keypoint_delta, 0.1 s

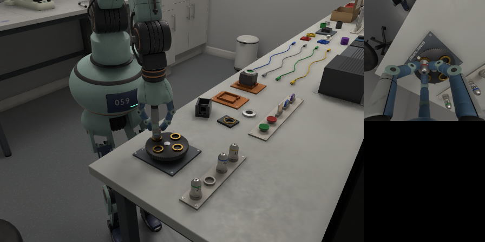R -68 456 701, 0 100 0, 88 0 -47, 19, tips 0 -18 146, 15 9 146, -15 9 146. Base. Camera 529, 0 53 85, 100 0 0

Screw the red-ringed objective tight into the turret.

R500499501521500502480500498t500511495i485492492m513491493 B500500500
